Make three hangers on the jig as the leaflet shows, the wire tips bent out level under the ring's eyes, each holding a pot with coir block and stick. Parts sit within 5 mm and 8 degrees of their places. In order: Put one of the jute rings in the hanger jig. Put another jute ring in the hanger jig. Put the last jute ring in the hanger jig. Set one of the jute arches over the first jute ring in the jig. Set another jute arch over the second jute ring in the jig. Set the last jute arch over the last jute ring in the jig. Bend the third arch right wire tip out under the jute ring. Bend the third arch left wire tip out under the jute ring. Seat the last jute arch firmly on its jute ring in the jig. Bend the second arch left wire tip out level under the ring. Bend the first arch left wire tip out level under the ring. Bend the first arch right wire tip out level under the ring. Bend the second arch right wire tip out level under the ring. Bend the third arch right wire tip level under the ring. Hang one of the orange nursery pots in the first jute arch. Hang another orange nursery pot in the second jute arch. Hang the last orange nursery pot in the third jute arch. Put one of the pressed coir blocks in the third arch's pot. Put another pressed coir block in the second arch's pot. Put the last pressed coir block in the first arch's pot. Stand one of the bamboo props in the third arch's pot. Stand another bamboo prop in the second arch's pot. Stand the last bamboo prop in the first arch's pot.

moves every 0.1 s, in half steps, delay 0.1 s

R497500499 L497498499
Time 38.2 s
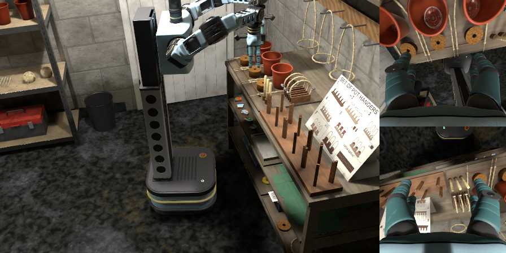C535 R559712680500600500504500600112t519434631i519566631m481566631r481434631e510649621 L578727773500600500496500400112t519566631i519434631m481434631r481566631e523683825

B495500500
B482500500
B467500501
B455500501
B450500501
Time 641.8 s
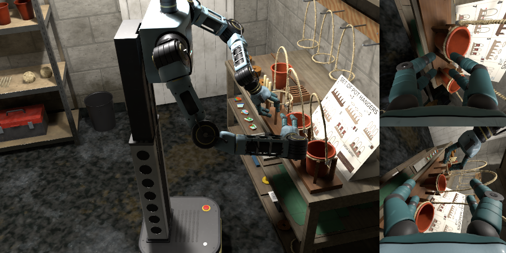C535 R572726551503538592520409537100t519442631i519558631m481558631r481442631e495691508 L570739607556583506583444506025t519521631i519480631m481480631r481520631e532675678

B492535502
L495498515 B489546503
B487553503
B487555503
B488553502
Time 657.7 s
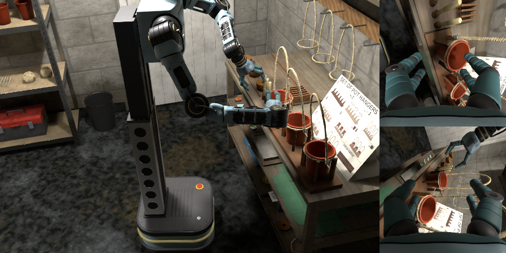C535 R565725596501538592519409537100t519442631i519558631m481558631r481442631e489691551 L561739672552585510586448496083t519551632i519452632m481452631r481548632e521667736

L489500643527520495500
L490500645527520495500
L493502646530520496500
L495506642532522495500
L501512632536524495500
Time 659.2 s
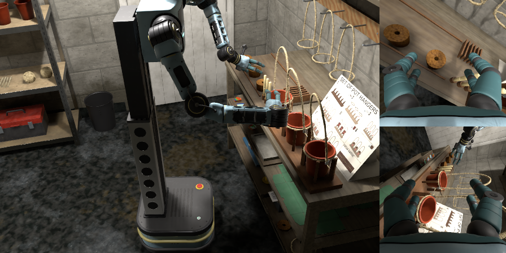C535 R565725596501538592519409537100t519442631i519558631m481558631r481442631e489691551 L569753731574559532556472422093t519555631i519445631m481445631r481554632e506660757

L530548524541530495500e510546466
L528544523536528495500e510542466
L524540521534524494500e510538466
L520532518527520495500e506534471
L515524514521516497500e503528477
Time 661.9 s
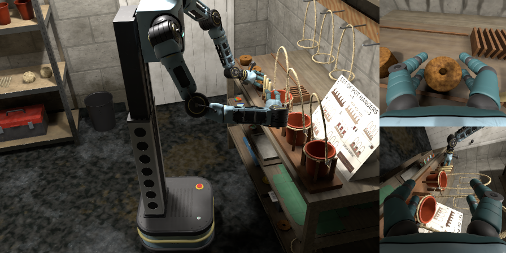C535 R565725596501538592519409537100t519442631i519558631m481558631r481442631e489691551 L583775738585544530533501406059t519538631i519463632m481457631r481544631e510680738

L488404495m500508500r500490499
L483382491m500509500r500489499
L479368484m500510500r500488499
L474368467m500511499r500488499e481416567
L466376446499504498500m500512499r500487499
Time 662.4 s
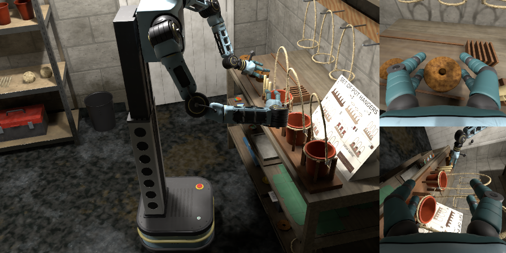C535 R565725596501538592519409537100t519442631i519558631m481558631r481442631e489691551 L581758737585544530533501406061t519539631i519461632m481456631r481543631e508668751

L458396420499506498500m500513499r500487499
L451422401501508497500m500514499r500486499
L448446384501508497500m500515499
L447464374502510499500m500516499r500485499
L450476367500510500500m500517499r500484499
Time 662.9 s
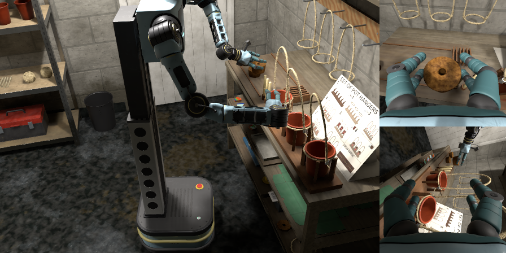C535 R565725596501538592519409537100t519442631i519558631m481558631r481442631e489691551 L573738721586544527530500405061t519539631i519461632m481456631r481542631e506659757

L457484363500510500500m500518499
L469490360499510498500m500519499r500483499
L482494360500512500500m500520499r500482499e551542414
L496498359500512500500
L510502359500512500500m500521498r500481499
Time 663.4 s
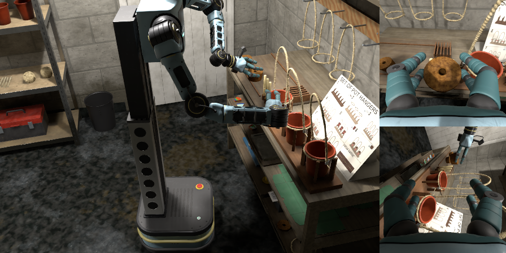C535 R565725596501538592519409537100t519442631i519558631m481558631r481442631e489691551 L565735693587544521523500403061t519539631i519461632m481457631r481543631e515667745

L518504364500512500500m500522498r500480499
L522504376500512500500r500479499
L520502393499510498500m500523497r500478498
L516502416497508499500m500523497r500477498
L510502443m500524497
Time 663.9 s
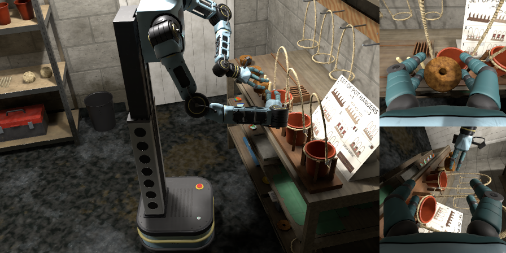C535 R565726596501538592519409537100t519442631i519558631m481558631r481442631e489691551 L569736666589543514515501401061t519539631i519461632m481457631r481543631e522674725

L505500469498504501500m500525497r500476498
Lr500475497
Lm500526497
Lm500527496r500474496
Lr500473496
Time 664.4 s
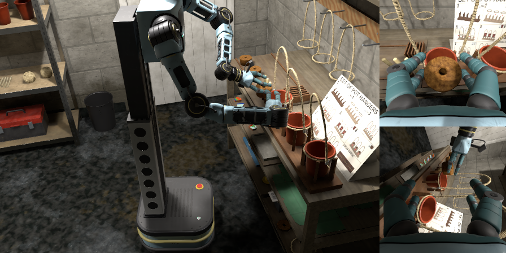C535 R565725596501538592519409537100t519442631i519558631m481558631r481442631e489691551 L570736659589544512513500401061t519539631i519461632m481457631r481543631e523675719

L501500502m500528496r500472496
L517502506
L538504510m500529495r500471495
L559504514m500530495
L570506517r500470495
L576506518m500531495r500469495
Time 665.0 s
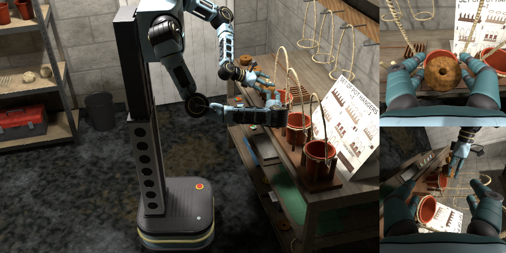C535 R565725596501538592519409537100t519442631i519558631m481558631r481442631e489691551 L576737660589544512513500401061t519539631i519461632m481457631r481543631e524674719

L574510519m500531494r500469494
L560518516m500532494r500468494
L542528512m500533494r500467494
L523536507
L509542504m500534493r500466493
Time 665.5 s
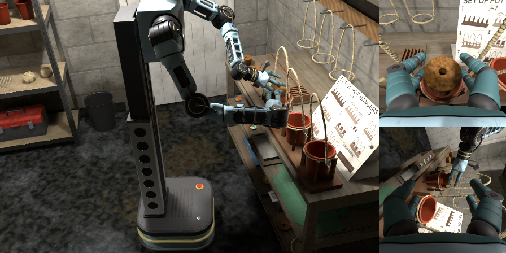C535 R565725596501538592519409537100t519442631i519558631m481558631r481442631e489691551 L590741663589544512513500401061t519539631i519461632m481457631r481543631e525674717

L501544502
L498540501m500535493r500465493
L498528501m500536492r500465492
L498514501r500464492
Lm500537492
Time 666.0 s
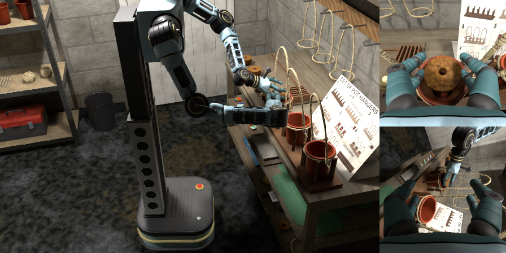C535 R565725596501538592519409537100t519442631i519558631m481558631r481442631e489691551 L591748663589544512513500401061t519539631i519461632m481458631r481543631e523677714

Lr500463492
Lm500538491r500462491
hold
Lt500513499i500487499m500527497r500473497
Lm500525498r500475498
Lt500510500m500524499r500477499
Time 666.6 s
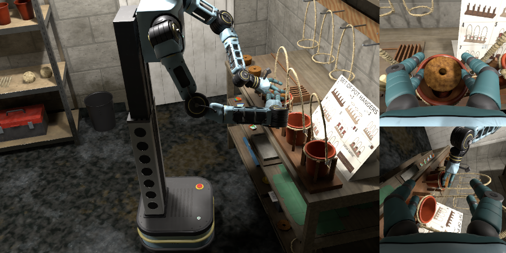C535 R565725596501538592519409537100t519442631i519558631m481558631r481442631e489691551 L591749663589544512513500401073t519545631i519456631m481457631r481543631e523678714

Lt500504500i500495500m500522499r500478499
Lm500521499r500480499
Lm500519500r500482500
Lm500517500r500484500
Lm500515500r500485500
Lm500513500r500487500
Lm500512500r500488500
Lm500510500r500490500
Lm500508500r500492500
Lm500507500r500493500
Lm500505500r500495500
Lm500503499r500497500
Lm500502499r500498500
Lm500501499r500499500
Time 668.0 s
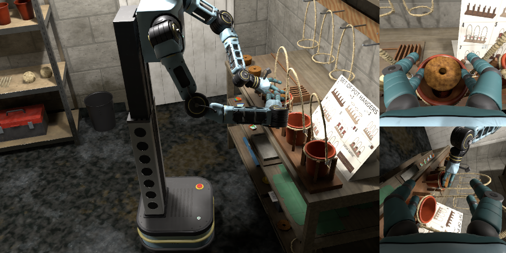C535 R565725596501538592519409537100t519442631i519558631m481558631r481442631e489691551 L591749663589544512513500401088t519552631i519448631m481456632r481544632e523678714

Lm500499500r500501500
Lm500498500r500503500
Lm500497500r500504499
Lm500496500r500505499
Lm500495499r500505499
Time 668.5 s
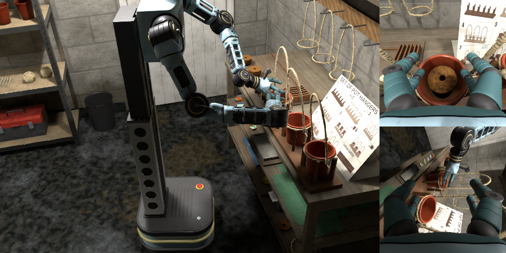C535 R565725596501538592519409537100t519442631i519558631m481558631r481442631e489691551 L591749663589544512513500401088t519552631i519448631m481453632r481547632e523678714

L497496502
L484486500m500497500
L470474497m500498500r500502500
L454464492r500501500
L443458490
